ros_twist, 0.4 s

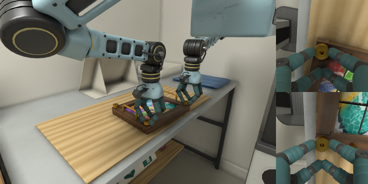R 221 -138 55, 0 0 -100, 100 4 0, 17, tips 19 -17 130, 19 17 130, -19 5 127, -19 -5 127. L 242 101 56, 0 0 -100, 99 16 0, 17, tips 18 16 131, 19 -17 131, -19 -4 127, -19 6 127. Base. Camera -76 490 332, 65 -68 -34, -72 -69 -1

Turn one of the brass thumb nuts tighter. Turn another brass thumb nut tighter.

right_twist: {linear: {x: -0.024, y: 0.004, z: 0.003}, angular: {x: 0.00, y: 0.01, z: -1.35}}
right_gripper: {position: 0.003}
right_thumb: {thumb_x: 0.000, thumb_y: 0.000, thumb_z: 0.000}
right_index: {index_x: 0.000, index_y: 0.000, index_z: 0.000}
right_middle: {middle_x: 0.000, middle_y: 0.000, middle_z: 0.000}
right_ring: {ring_x: 0.000, ring_y: 0.000, ring_z: 0.000}
left_twist: {linear: {x: -0.026, y: 0.002, z: -0.001}, angular: {x: 0.00, y: 0.00, z: -1.33}}
left_gripper: {position: 0.002}
left_thumb: {thumb_x: 0.000, thumb_y: 0.005, thumb_z: 0.002}
left_index: {index_x: 0.000, index_y: -0.008, index_z: 0.005}
left_middle: {middle_x: 0.000, middle_y: -0.006, middle_z: 0.003}
left_ring: {ring_x: 0.000, ring_y: 0.005, ring_z: 0.002}
cmd_vel: {linear: {x: 0.000, y: 0.000}, angular: {z: 0.000}}
